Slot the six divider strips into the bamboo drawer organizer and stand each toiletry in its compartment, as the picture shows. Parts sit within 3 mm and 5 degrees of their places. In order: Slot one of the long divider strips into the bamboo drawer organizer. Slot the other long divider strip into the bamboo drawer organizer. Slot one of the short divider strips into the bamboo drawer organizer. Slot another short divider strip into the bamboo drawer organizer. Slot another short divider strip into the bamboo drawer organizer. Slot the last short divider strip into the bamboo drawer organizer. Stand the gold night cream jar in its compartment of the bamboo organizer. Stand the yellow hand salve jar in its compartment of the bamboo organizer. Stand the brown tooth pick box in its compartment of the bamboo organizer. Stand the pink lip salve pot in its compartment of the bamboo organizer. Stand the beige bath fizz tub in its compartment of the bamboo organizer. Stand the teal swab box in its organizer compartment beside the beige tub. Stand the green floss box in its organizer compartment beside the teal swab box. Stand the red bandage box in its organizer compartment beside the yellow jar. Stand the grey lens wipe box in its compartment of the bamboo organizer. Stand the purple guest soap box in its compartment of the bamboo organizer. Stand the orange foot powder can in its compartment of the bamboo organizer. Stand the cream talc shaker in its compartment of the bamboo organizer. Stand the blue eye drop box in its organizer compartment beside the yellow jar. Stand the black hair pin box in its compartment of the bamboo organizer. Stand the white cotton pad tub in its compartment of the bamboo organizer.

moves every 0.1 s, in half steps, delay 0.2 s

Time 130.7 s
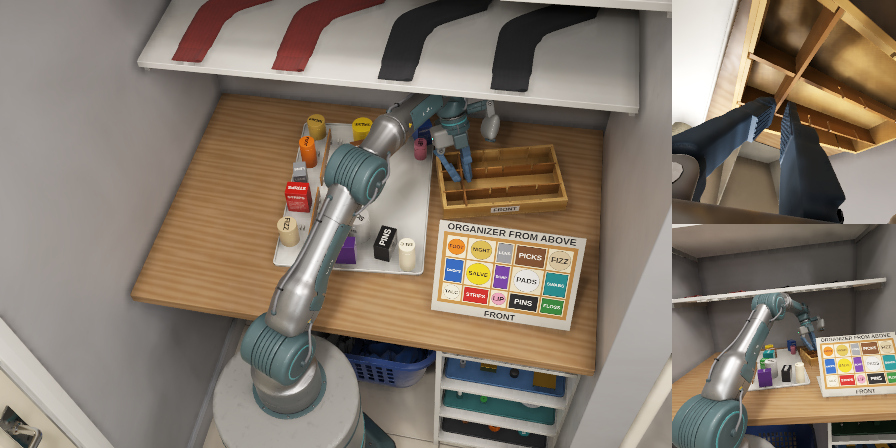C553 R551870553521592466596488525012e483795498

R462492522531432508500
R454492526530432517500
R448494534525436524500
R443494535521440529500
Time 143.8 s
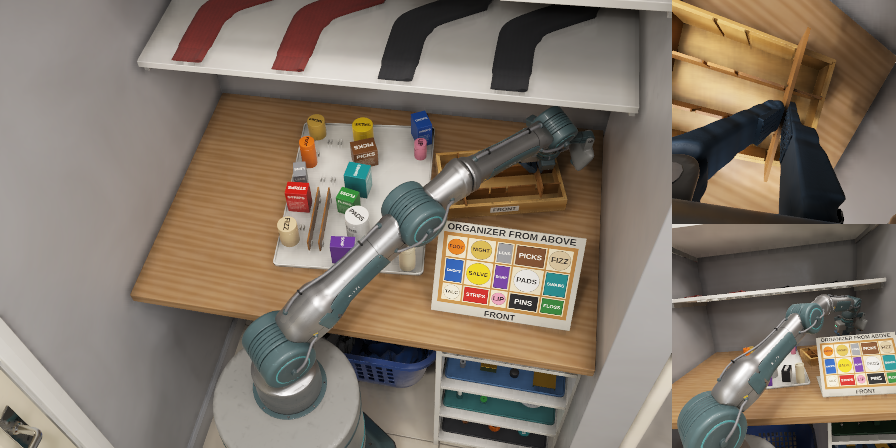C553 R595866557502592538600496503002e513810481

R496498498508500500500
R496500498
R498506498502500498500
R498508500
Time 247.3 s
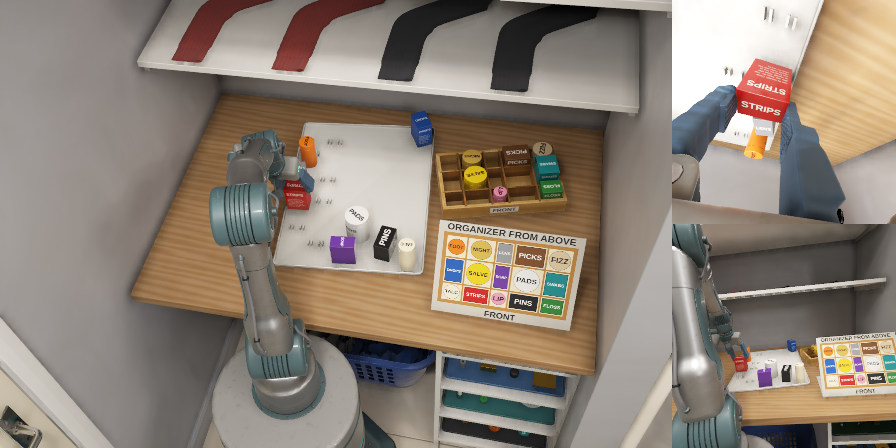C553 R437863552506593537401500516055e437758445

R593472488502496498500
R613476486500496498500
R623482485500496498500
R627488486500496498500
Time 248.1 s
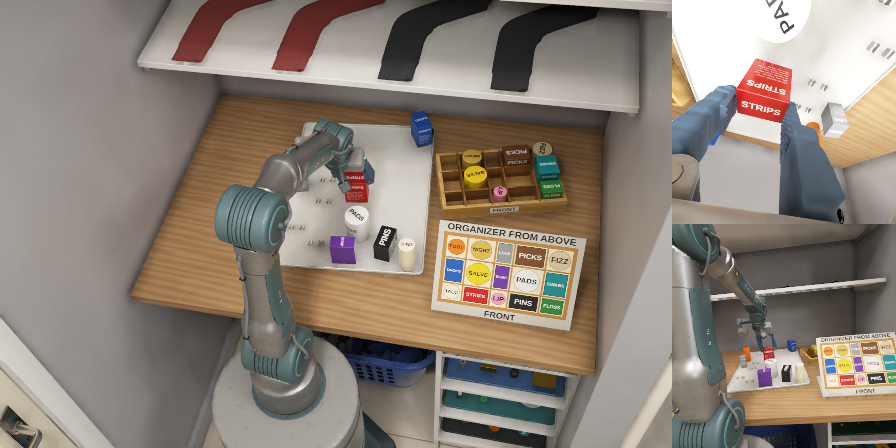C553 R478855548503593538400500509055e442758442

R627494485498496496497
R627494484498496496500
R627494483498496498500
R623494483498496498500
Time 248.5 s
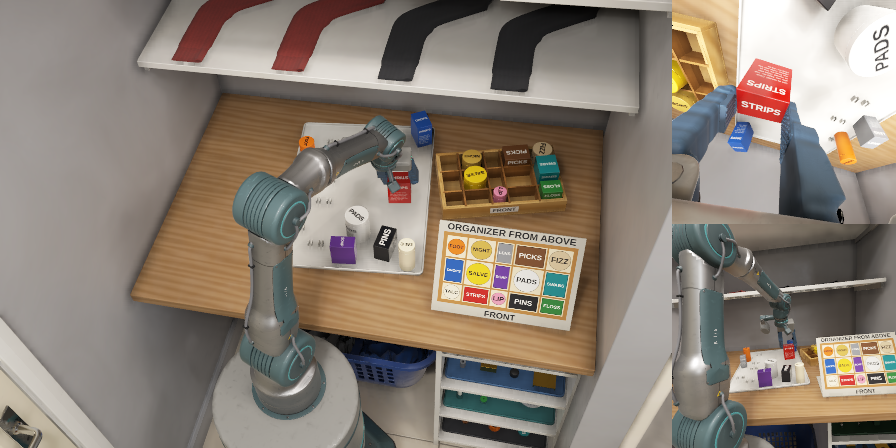C553 R505854545503593537400500506055e449759449

R620494488498496498500
R618494493500494498500
R614496499502494498500
R594498504504494500500
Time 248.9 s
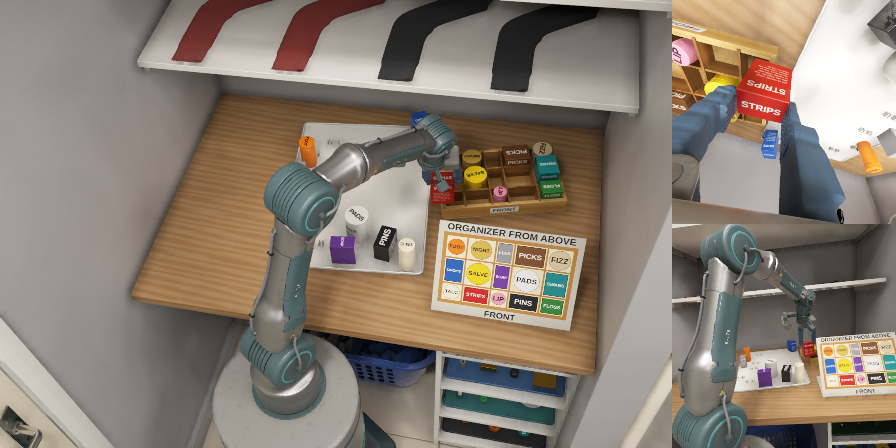C553 R531853542501593536400500503055e462763456

R568498508504494500500
R538502506502496498497
R514508500
R500506500
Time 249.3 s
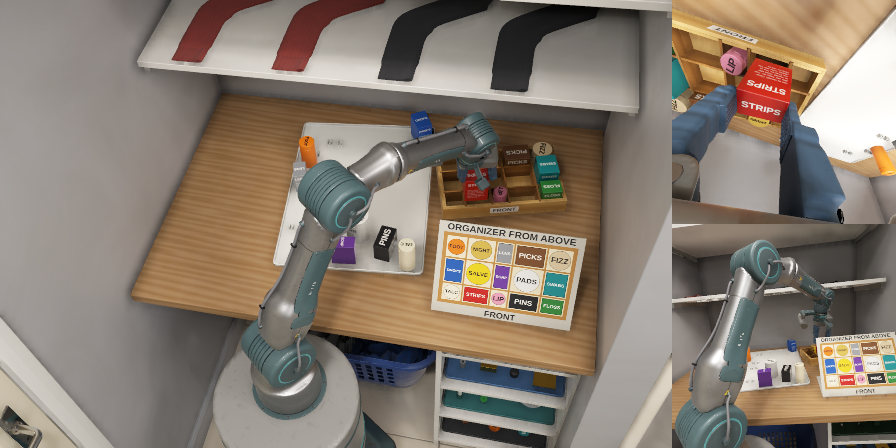C553 R549853543499593537400500498055e476769462

hold
R498496500500500500497
R498496498500500500497
hold
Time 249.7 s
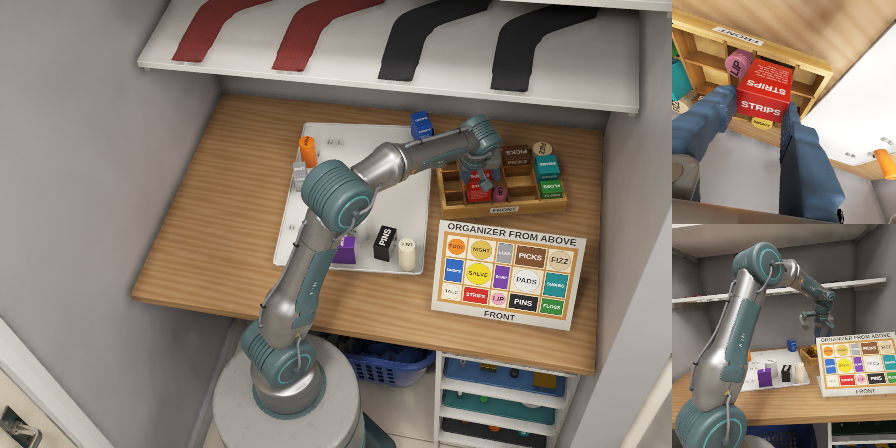C553 R550855543500593538400501498055e477770463

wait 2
R498502500502500502500
R498510500504498504500
R498520498
R496526498502500500497
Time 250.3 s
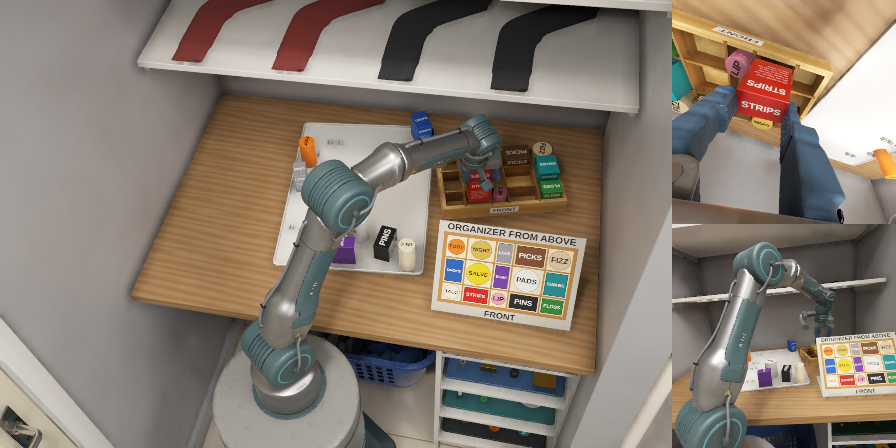C553 R550855543499593538400500498055e478770463

R496528498
R496530500
R498526498
R498520498
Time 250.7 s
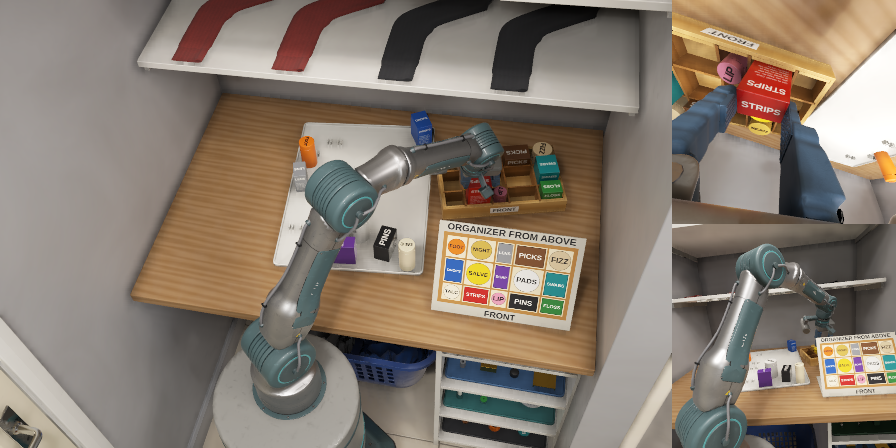C553 R550861543498592539400499497055e479771464

R498512498500500500497
R498506500
R498502500
hold
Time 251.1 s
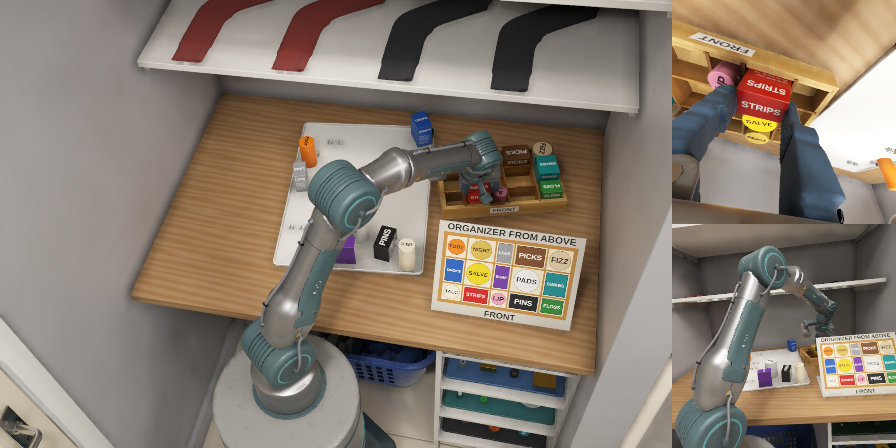C553 R550866543498592539400499497055e480772464

R498498498500500500497
hold
R498498498500500500507
hold
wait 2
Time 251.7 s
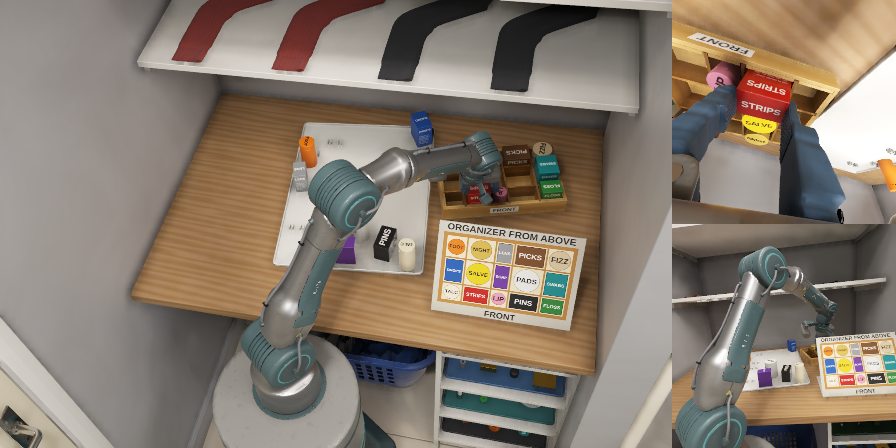C553 R550866543498592539400499497055e481772465

hold
R494494500
R494488500
R494476498
R494466500500500500497
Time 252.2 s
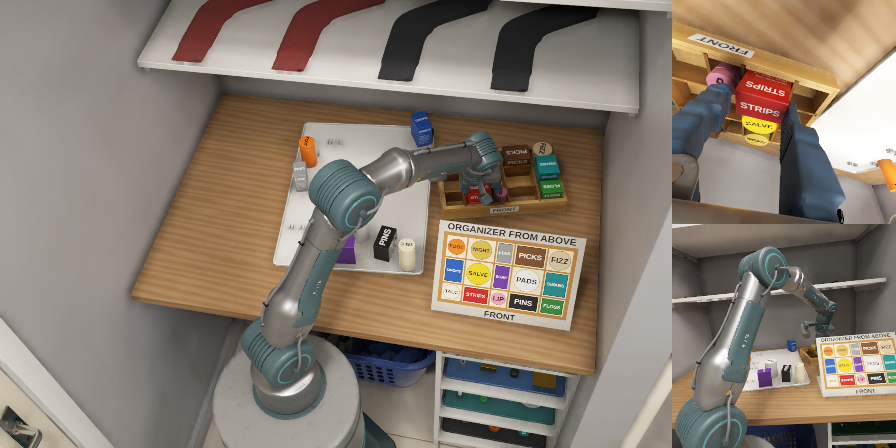C553 R550866543498592539400499497062e480772465

R484468504502506500500
R468478510506512500500
R440486518512524498500
R417486527514536498500
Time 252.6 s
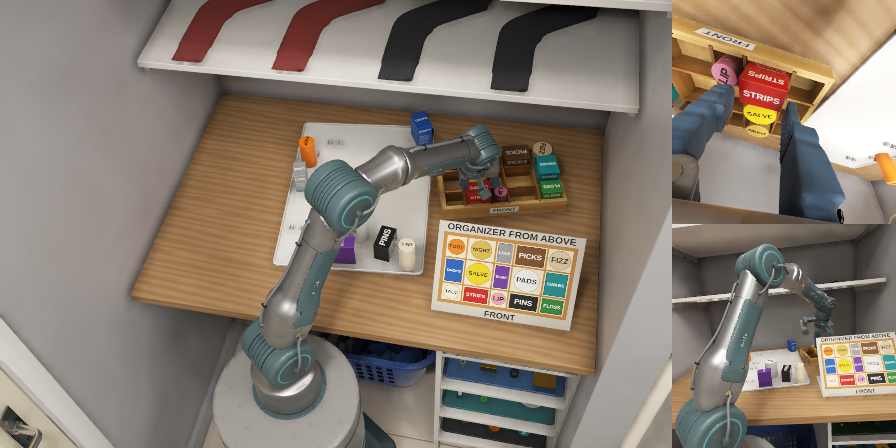C553 R549861543498592540400499499059e478770463

R394486534516544497500
R390488535516546496500
R400492530513542495500
R418494525510534497500
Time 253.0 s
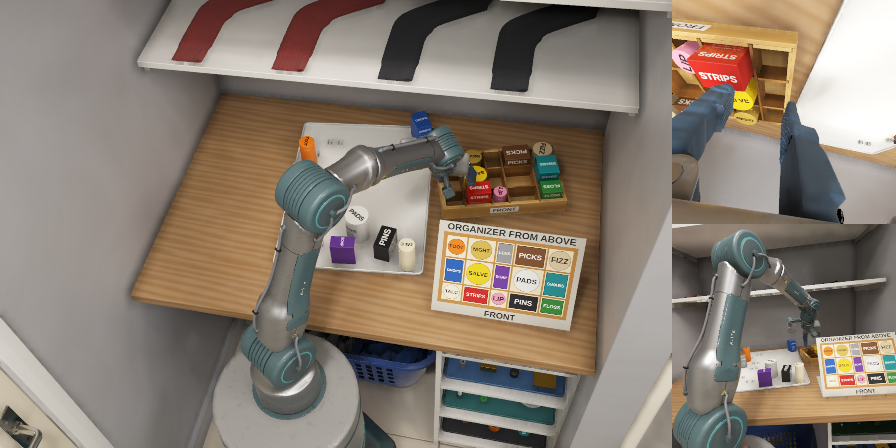C553 R533859549510588547402499522059e464764458

R435494520508528499500
R444494517506524499500
R447494515505522497500
R450496513503522498500
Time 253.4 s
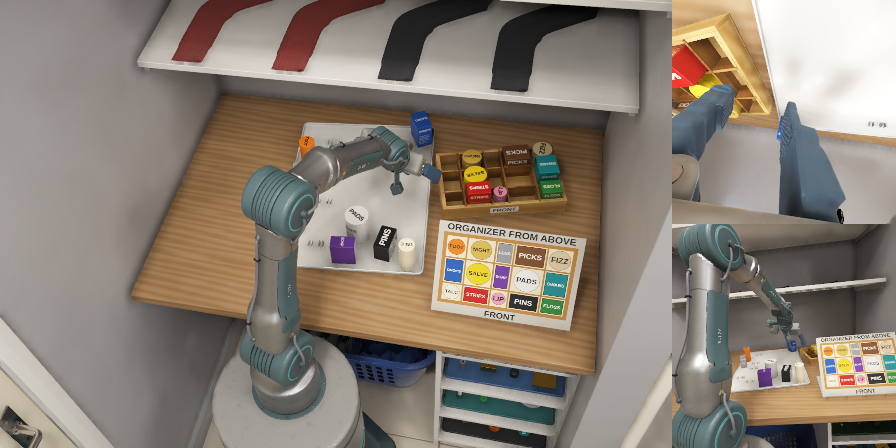C553 R515858555525584549411500546059e452760453

R452496514503522498500
R453496513503522498500
R448496514505522496500
R444494514506524498500
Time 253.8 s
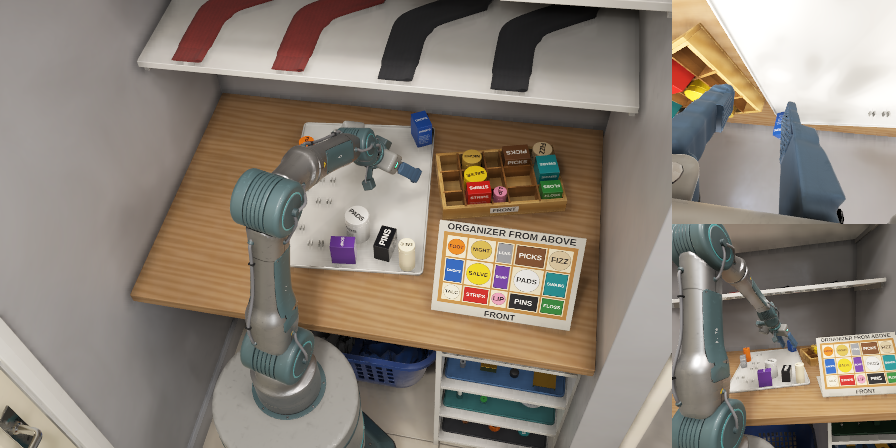C553 R505857558534582546420500560059e447759452

R436496518506528498500
R426496521504532496500
R409494528505538491500
R395492530508546491500
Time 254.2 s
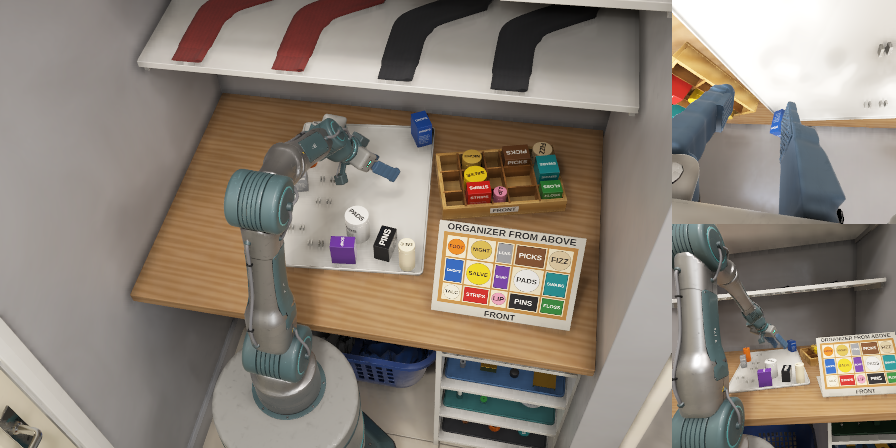C553 R493857562544579542431499573059e444759454

R383494531508552489500
R379494531506552485500
R385496530505550485500
R397498526504546484500
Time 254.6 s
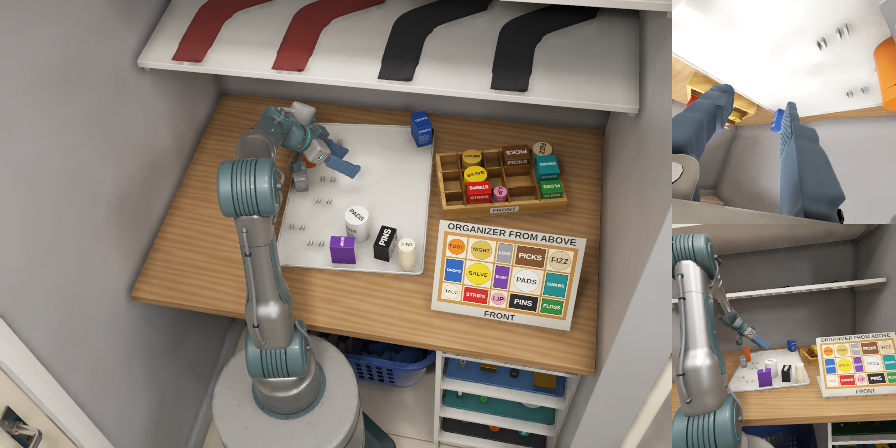C553 R472856568560574529458499591059e437763466

R423502519504536486500
R447506511502524490500
R477514503500512496500
R494520500
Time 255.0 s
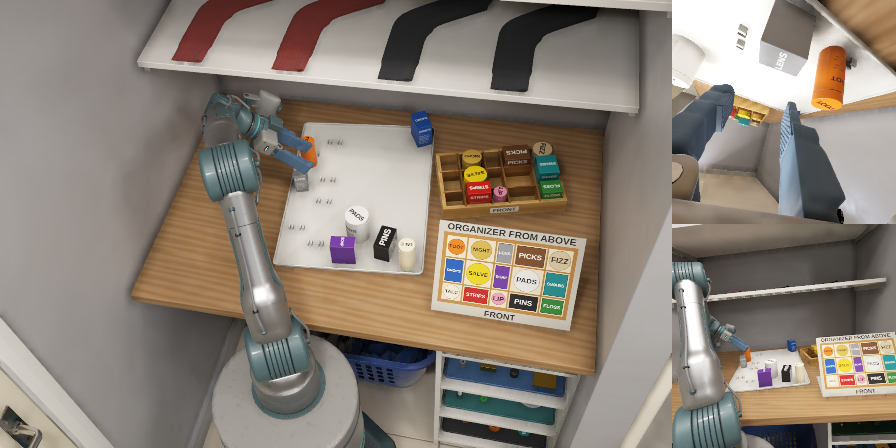C553 R450855574575566509488500599059e424773485

R502514498
hold
hold
R502498498
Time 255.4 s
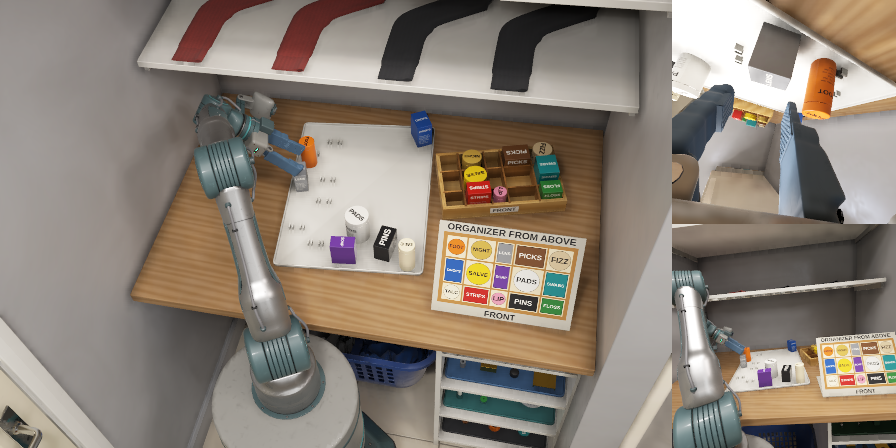C553 R447859575576564505494500600059e421776489

hold
hold
R504498496
R506498496
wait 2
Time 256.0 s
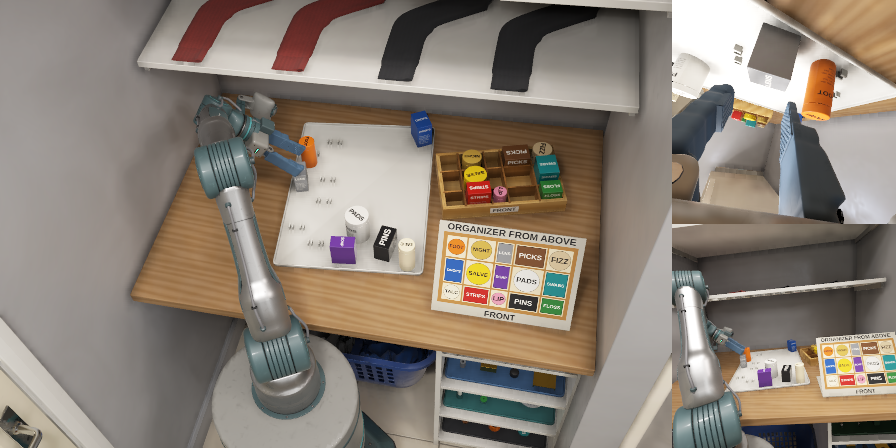C553 R447859575576564505493500600059e421776489

hold
R500508498
R500520498
R500530498
R502530496
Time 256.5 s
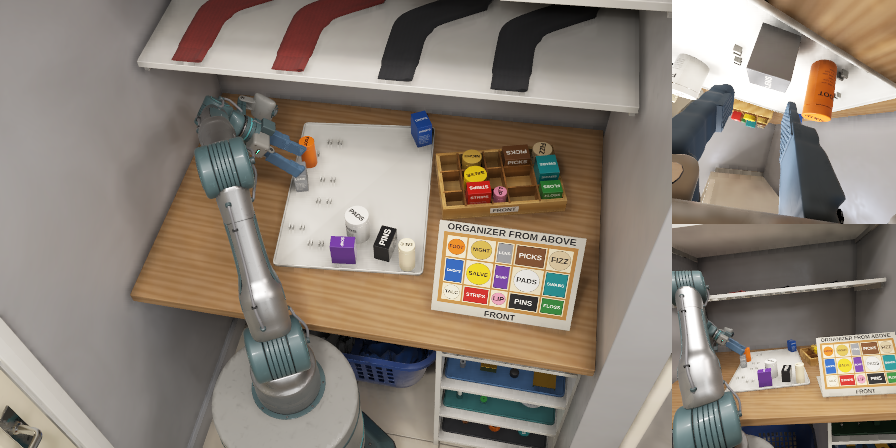C553 R448861575576565505493500600059e421776490

R502524494
R503514492500500500485
R500506494
hold
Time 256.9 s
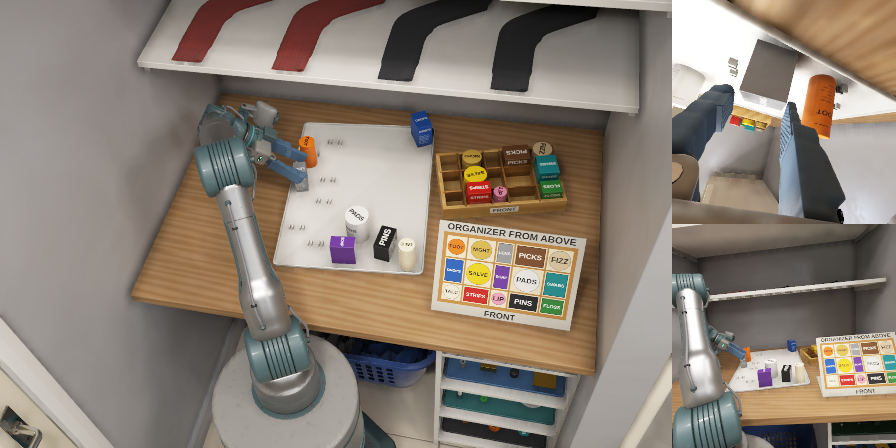C553 R448867575576564505493500600059e421778492

hold
R502494498
R502482498
R504470498500500500496
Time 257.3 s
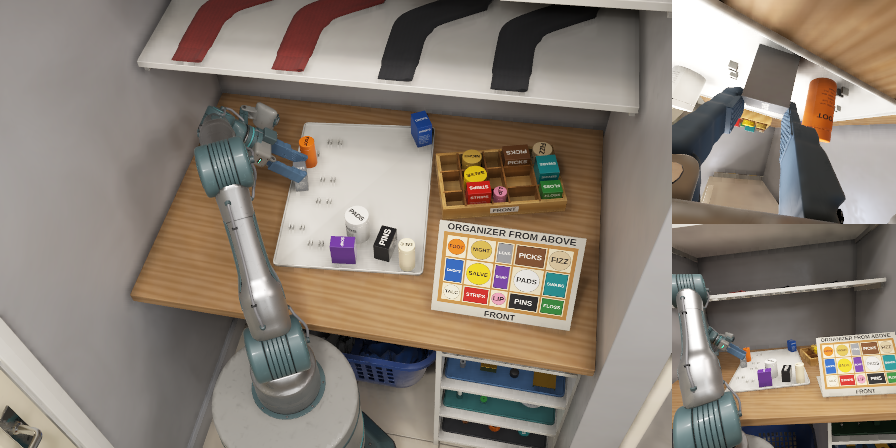C553 R448867574576564505493500600047e421778492

R518468497
R538474497
R568476499
R594476499502498498500
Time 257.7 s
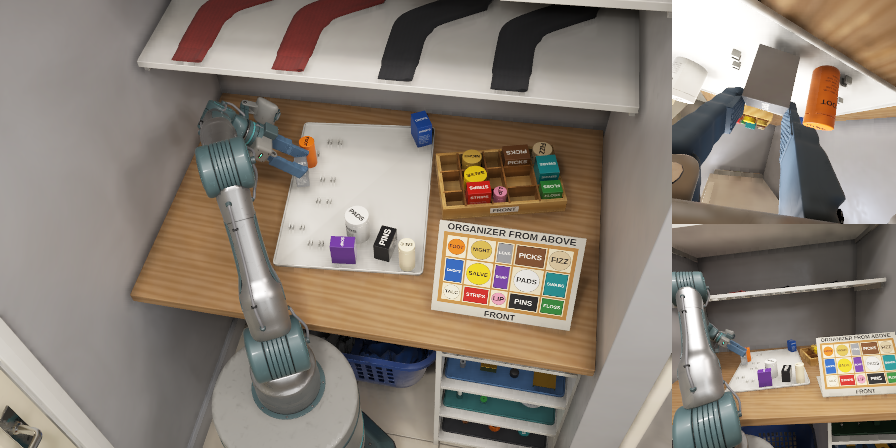C553 R450862574576564505493500600047e422777490

R616476501
R624476501
R628480501500498498500
R628480501
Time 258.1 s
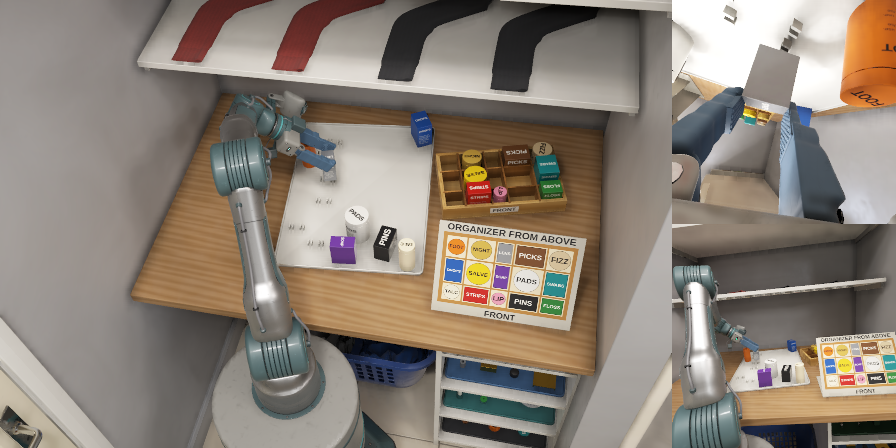C553 R470858575577564506493500600047e430773487

R630480502
R630480503500498498500
R630482503502498496500
R628482502503498494500
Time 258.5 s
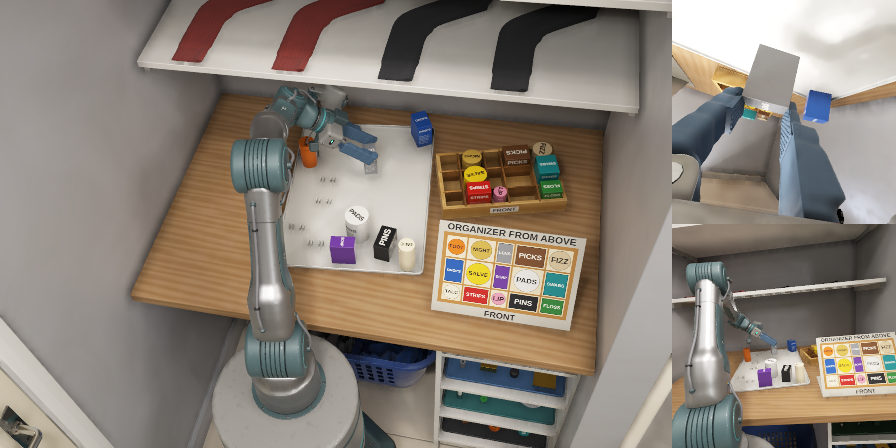C553 R497854575577564506492500600047e440772486

R628480501503498494500
R628480502500498494500
R630482503500498494500
R630484505503498492500
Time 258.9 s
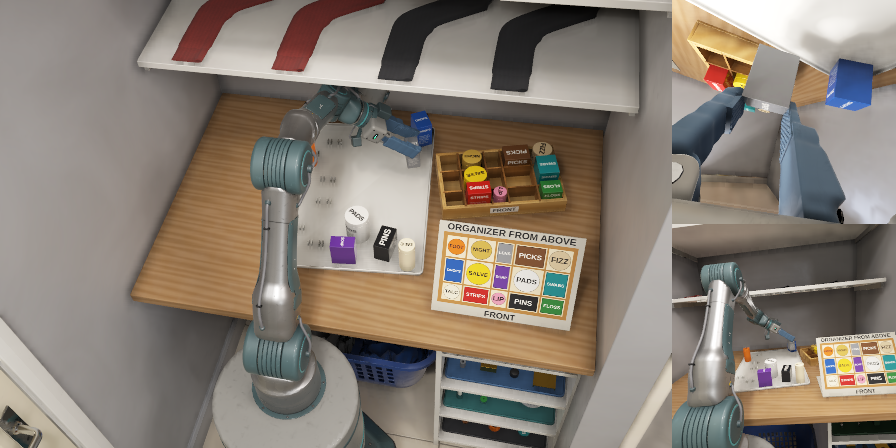C553 R524851576579561508491499600047e450773486

R630486505503498492500
R626488505503500492500
R618494505500502496500
R602504505500504500500
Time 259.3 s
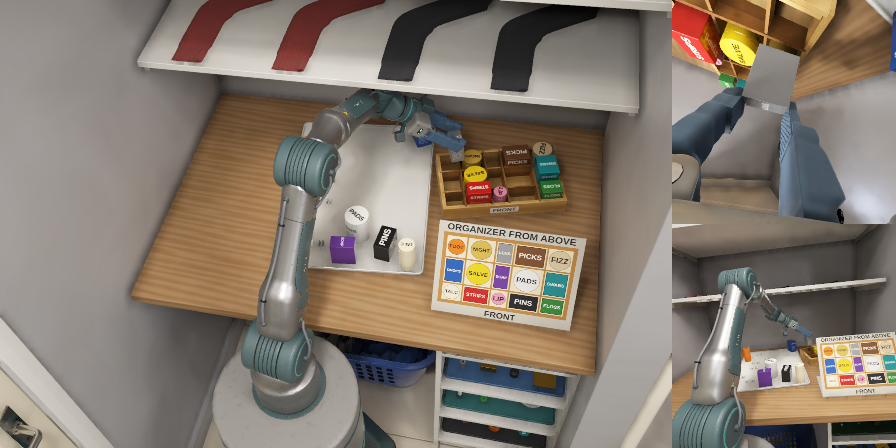C553 R551849577581558509490499599047e461777489

R576516506500508506500
R552526504499510512500
R526528503499508512500
R510522500500504508500
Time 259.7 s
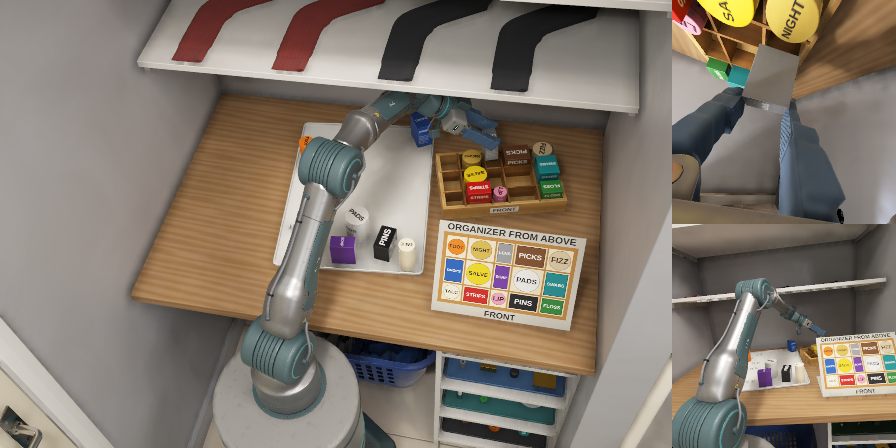C553 R571851578580560505495500600047e472785494

R500510500
hold
hold
hold
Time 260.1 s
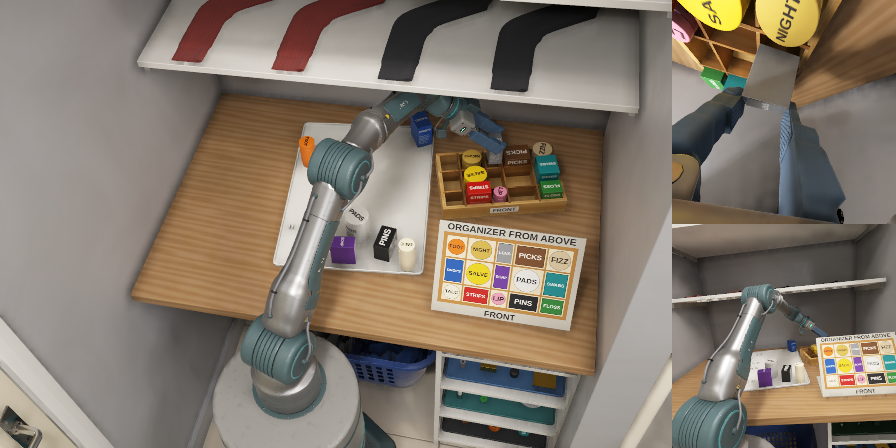C553 R574855578577564502497500600047e476790498

hold
R496498498
R494496498
R492496500
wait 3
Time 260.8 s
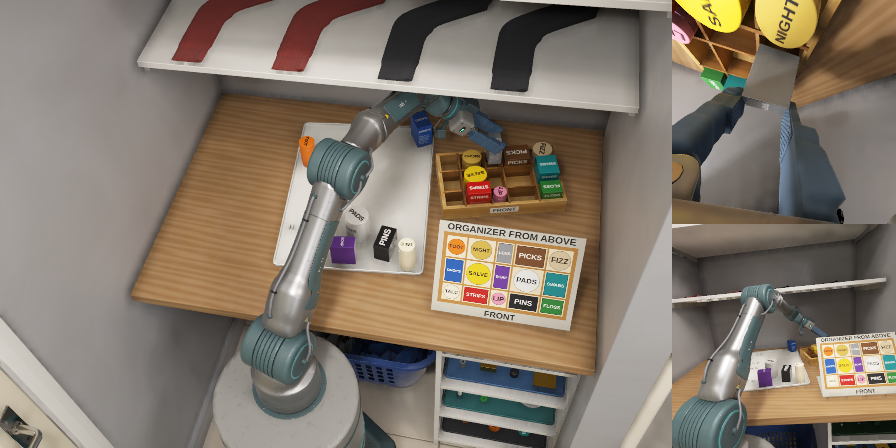C553 R573855578577564502497500600047e476790498

R500502496
R500510496
R498518498
R498524498500500498500
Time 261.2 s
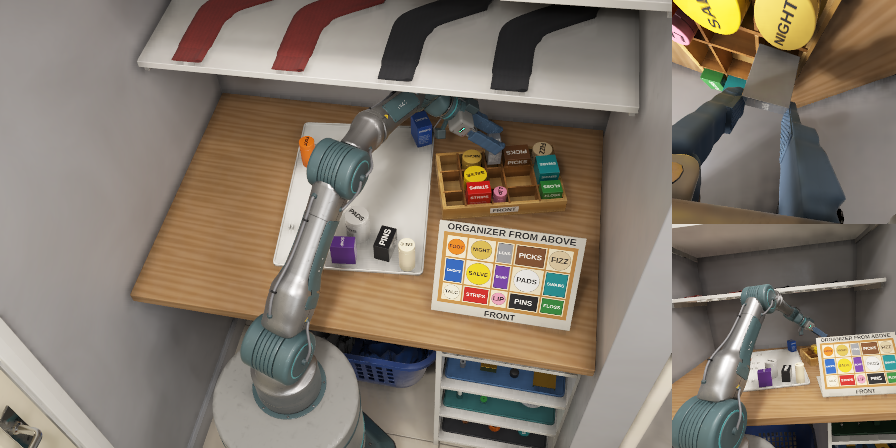C553 R573856578577564502497500600047e476790498

R496530498
R496532498
R498526500
R498520498
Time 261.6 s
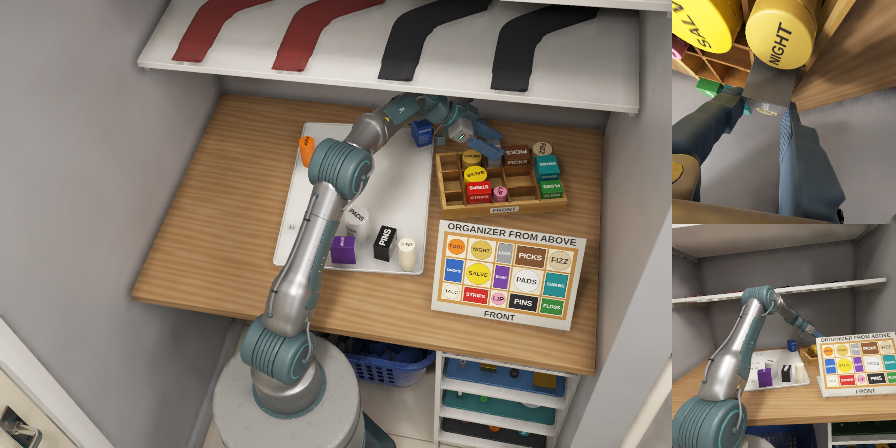C553 R573862578577564502497500600047e477791499

R498512498
R498506498
hold
hold
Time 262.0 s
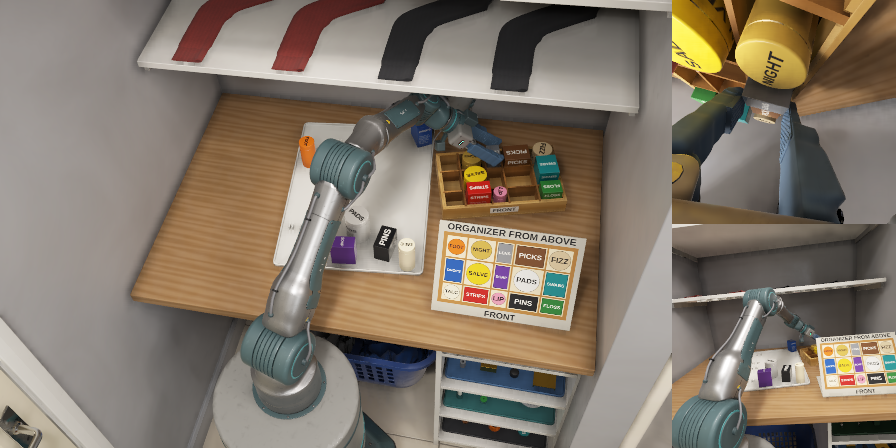C553 R573867578577564502497500600047e477793500

R498498498500500500510
R498498498500500500506
hold
hold
hold
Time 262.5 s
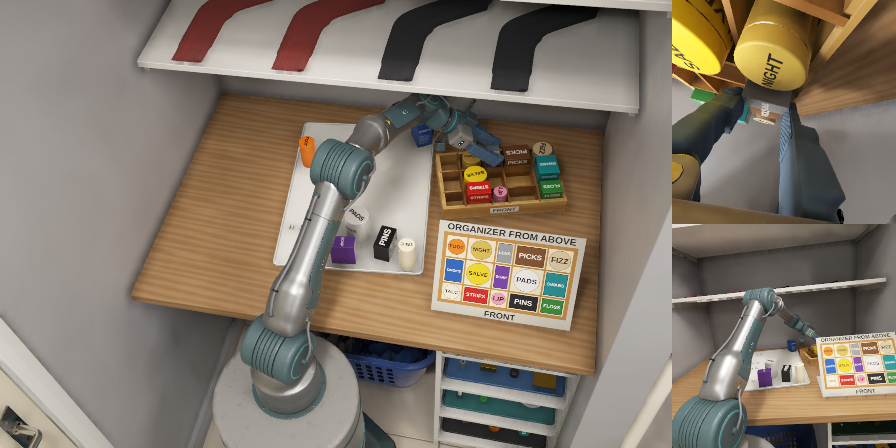C553 R573867578577564502497500600053e477793500

R496492500
R496486502
R498476502
R496468500500500500490
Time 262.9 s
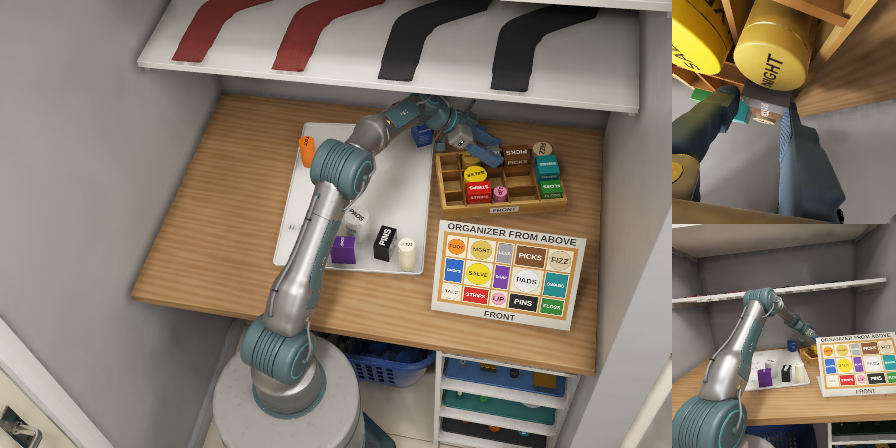C553 R573866578577564502497500600053e477793500

R486470494502498504500
R472480485502498510500
R450488471502496520500
R428494459502494528500
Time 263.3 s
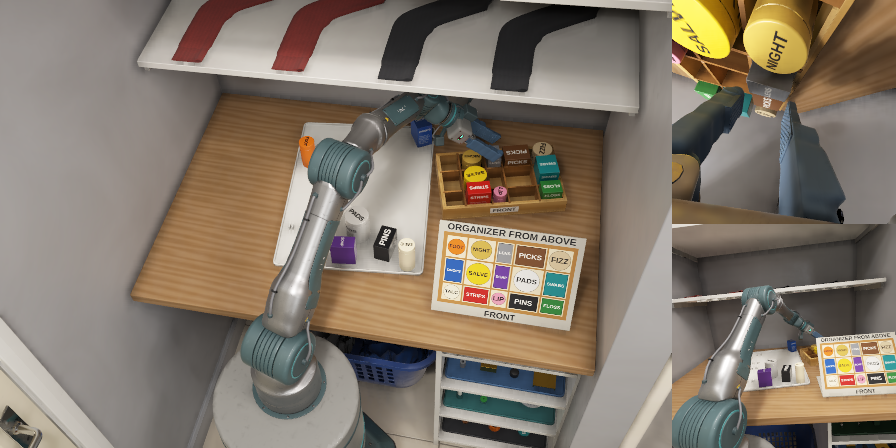C553 R572862578576565503496499600043e477791498

R405498445504494534500
R391504436503496538500
R387508431502498542500
R388508430500500542500
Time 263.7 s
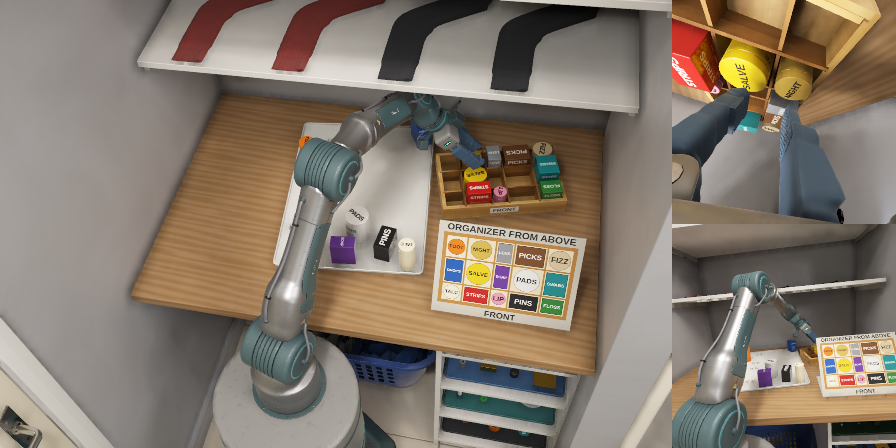C553 R556861569561579507493496600043e471781489

R388506428498502544500
R386502424496504544500
R386498422496506544500
R386494420494506544500
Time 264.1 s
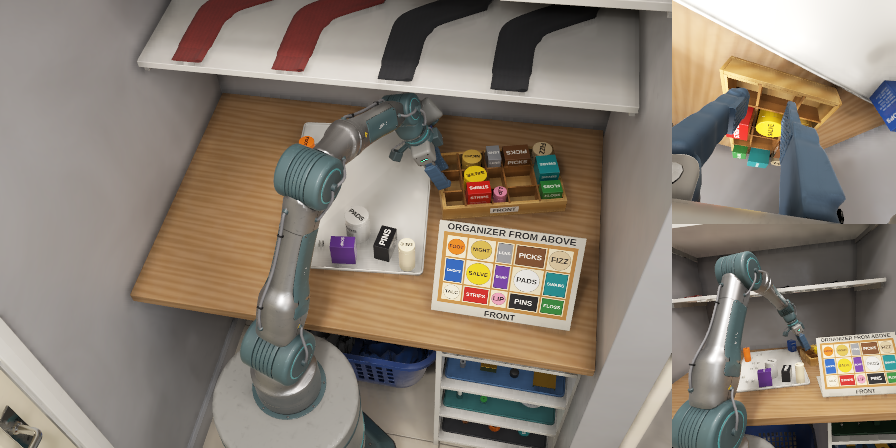C553 R533863555536593508495494600043e464770476

R387490421494506546500
R389486422495506546500
R388482420497508548500
R386480421497508550500
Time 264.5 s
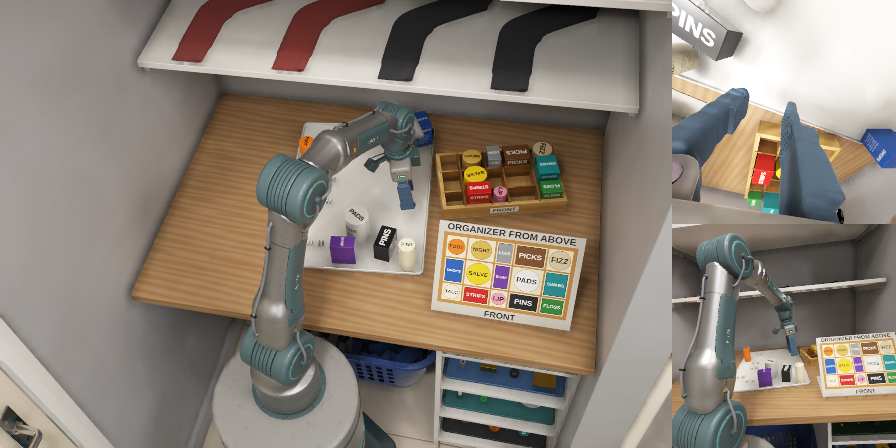C553 R510862539507600504501496600043e458764463

R389478422498506552500
R392478426499504554500
R402478434499504556500
R414482444500504554500
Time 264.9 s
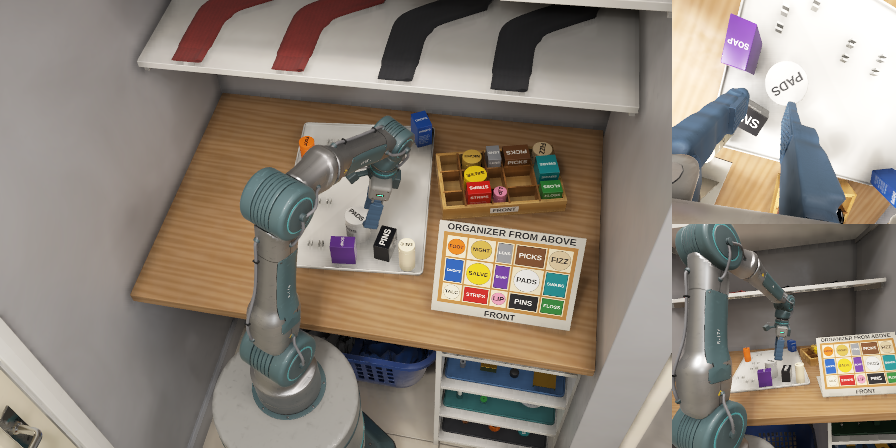C553 R488858523474596504507498600043e452760452

R437488459501504542500
R457496472501502530500
R476508484500500516500
R491518493
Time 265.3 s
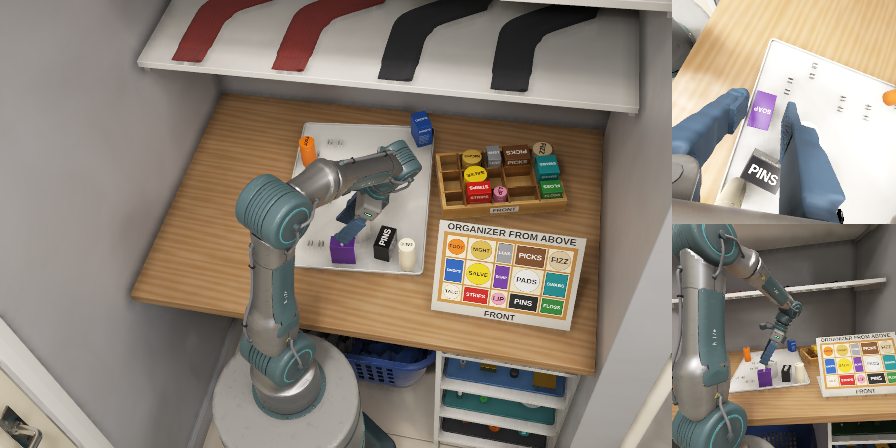C553 R472856513445583507510499599043e451759447

R496514496
hold
hold
hold
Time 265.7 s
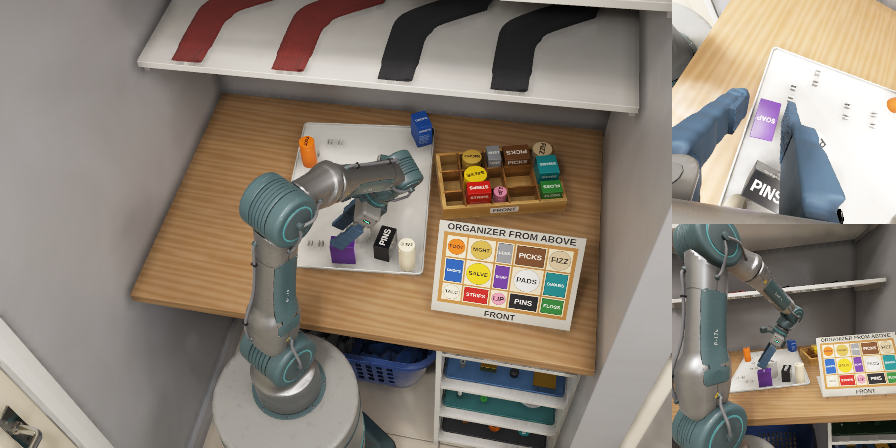C553 R470859512440580506510500599043e452759448

hold
hold
R500500500
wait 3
R500506498
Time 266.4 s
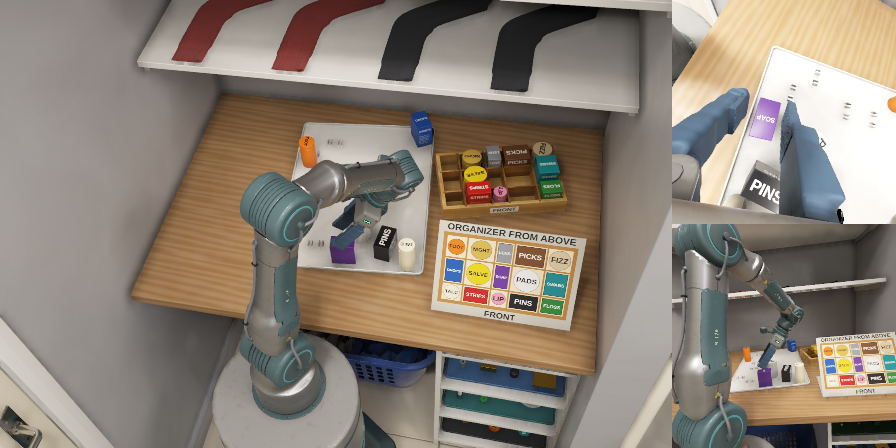C553 R470859512441580506510500599043e453759448

R500518496
R500526498
R498528498
R498522496500502500500
R497512492500502500485
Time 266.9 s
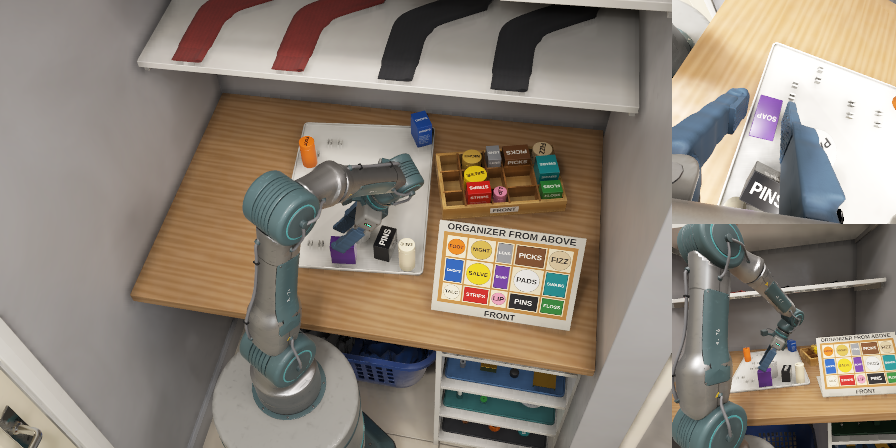C553 R471862512440580506510500599043e454760450

R499504494
hold
hold
hold
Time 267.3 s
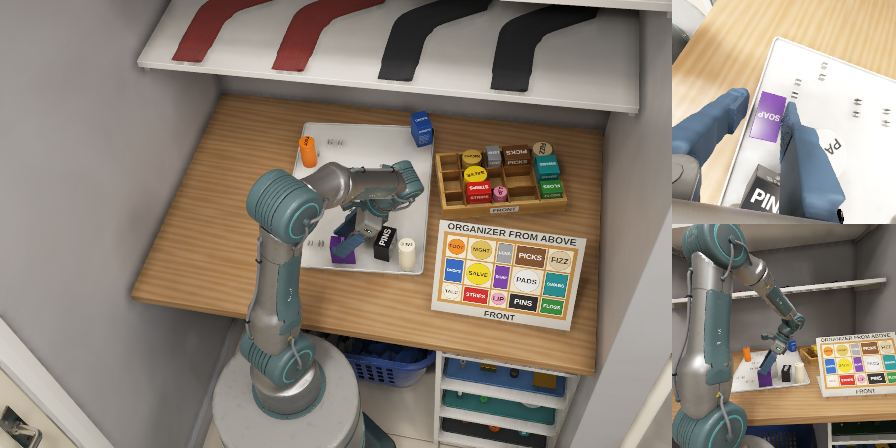C553 R470866511440580507511500599043e455760451

hold
R498496498500500500495
R498482498
R500466498
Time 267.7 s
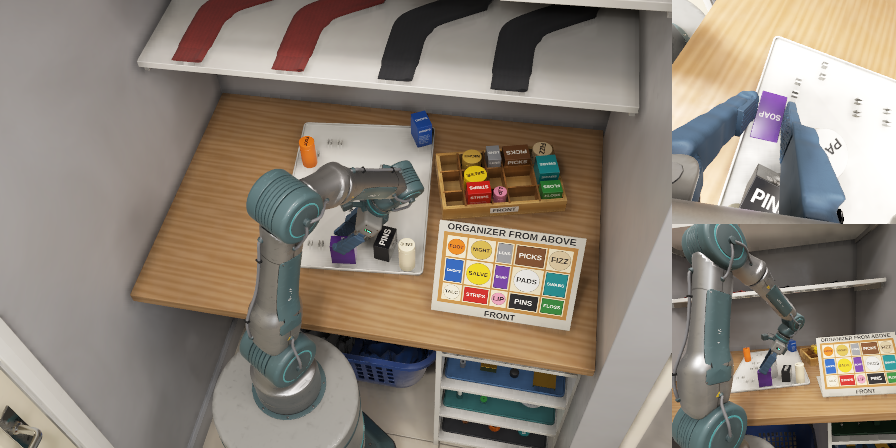C553 R471866511440580507511500599032e455760451

R512452499500504500500
R528444501498510502500
R553436506496518504500
R576432509495524505500
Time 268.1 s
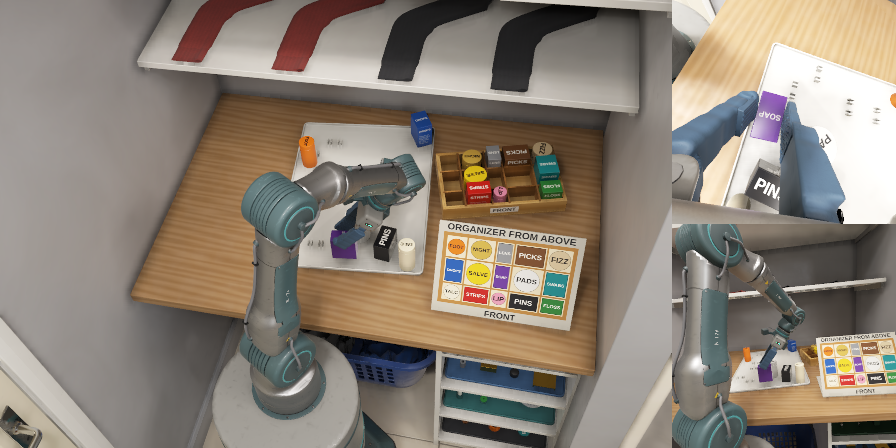C553 R472859511441580508513500599032e453759448

R593438518494530503500
R603448525498532500500
R611462535499534498500
R616470542501536497500
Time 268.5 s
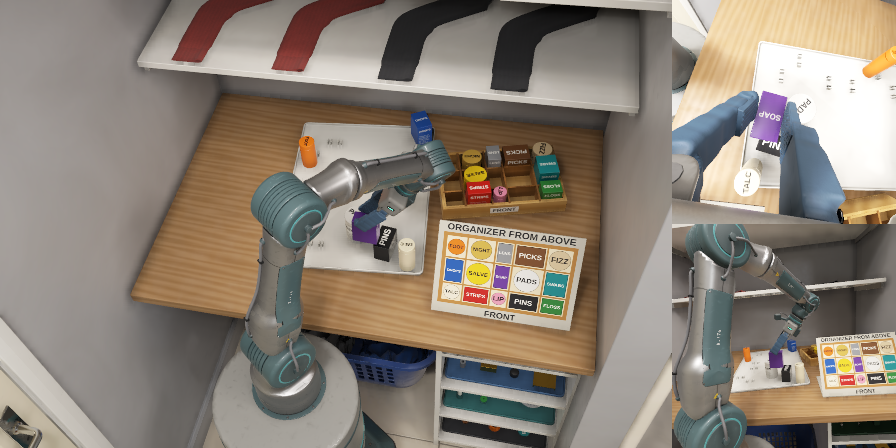C553 R489846514441579516531504595032e457760448

R616478550503538497500
R615484553503540496500
R614488557504542495500
R615492558504542495500
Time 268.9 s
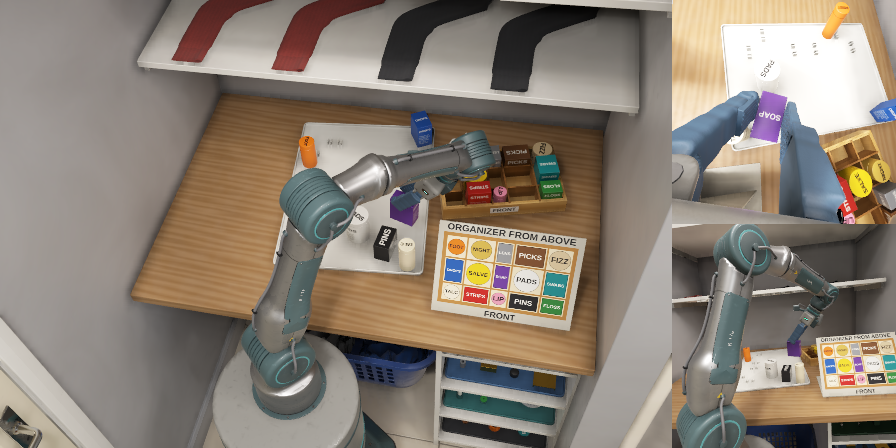C553 R513841523448579531554503584032e469764453

R615496561505542493500
R616498561504542493500
R615500564504544496500
R613504567504544495500
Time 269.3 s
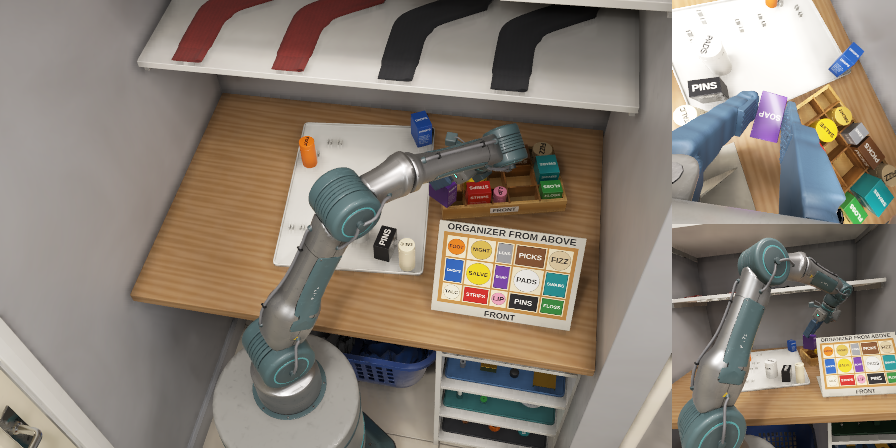C553 R538839535461580546576500565032e481770458

R611512568506546494500
R605516567505548496500
R585524558504548497500
R561530548503542499500
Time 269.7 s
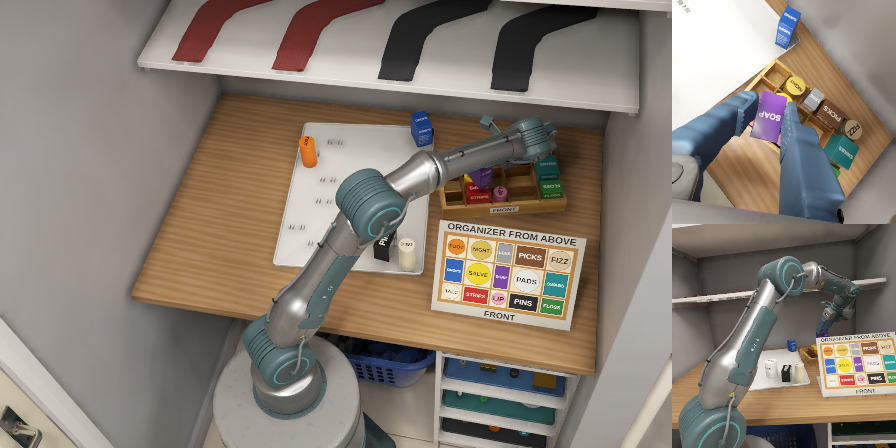C553 R562841548480579557593497538032e492778464

R535538537499538502500
R517542526497532504500
R502540514497520504500
R496528506500510502500
